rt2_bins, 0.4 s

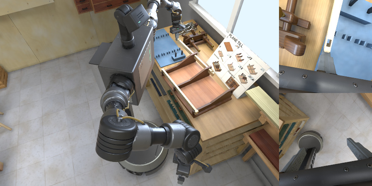R 419 -437 341, 0 0 -100, 0 -100 0, 110. L 181 758 90, 14 -15 -98, -73 -68 0, 0. Base. Camera 393 -713 1216, -25 56 -79, 95 30 -9

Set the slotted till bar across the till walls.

0 128 128 128 128 128 128 0 148 107 130 128 128 128 255 128 128 128
